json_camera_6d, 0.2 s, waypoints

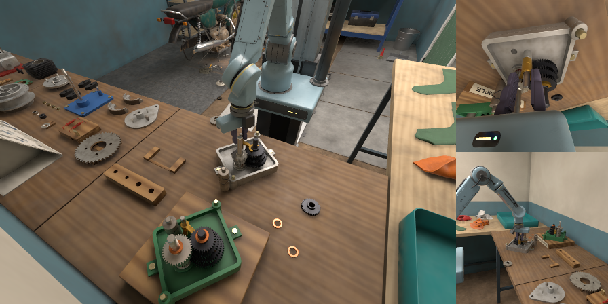R 47 -49 665, 7 74 67, 88 -37 31, 23. Base. Camera 538, -3 -69 -72
{"arm": {"position": [0.047, -0.049, 0.665], "rotation": [-0.476, -0.567, 0.672, 0.877, -0.365, 0.312], "gripper": 0.023}, "base": [0.000, 0.000, 0.000]}

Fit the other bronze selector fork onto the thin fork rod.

{"arm": {"position": [0.045, -0.074, 0.632], "rotation": [-0.476, -0.566, 0.673, 0.877, -0.364, 0.314], "gripper": 0.034}, "base": [0.000, 0.000, 0.000]}
